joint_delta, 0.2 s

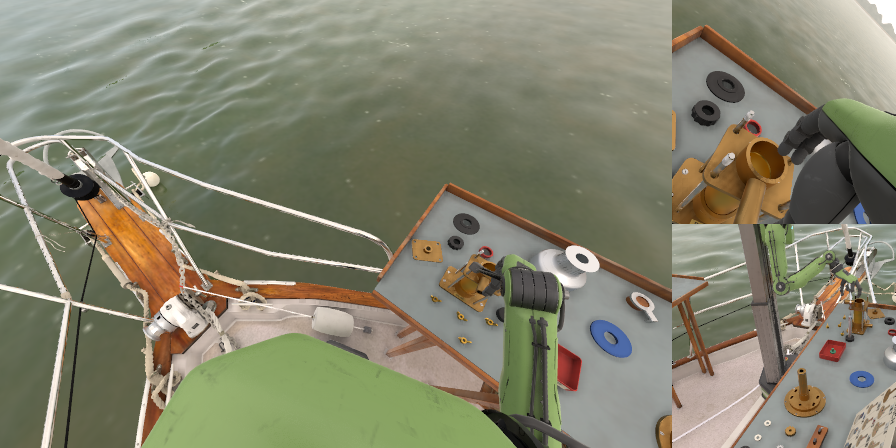R joints -1 24 126 -90 32, 449 -300 198, 3 -10 -99, 90 -42 7, 73, tips 15 3 124, 24 91 126, 6 90 125, -10 40 66. Torso joints 920. Base. Camera 116 24 772, 52 19 -83, 34 -94 0

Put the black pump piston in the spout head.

R501547508478581499t500500500i500500500m500500500r500500499 B500500500
